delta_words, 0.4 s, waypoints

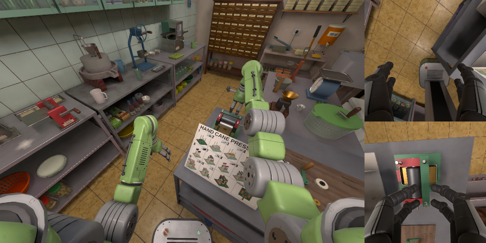R 330 502 577, -1 100 2, 55 -1 83, 24, tips 18 -21 146, 18 19 146, -18 19 146, -18 -19 146. L -144 612 322, 0 100 0, 100 0 -1, 126, tips 18 74 147, 18 -74 147, -18 -74 147, -18 74 147. Base. Camera 700, 0 72 69, 100 0 0

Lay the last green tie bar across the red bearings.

R right 1 up 2 near 1 tipaway 0 open 5t500498500i500503500m500502500r500498500 L right 0 tipaway 0 B500500500
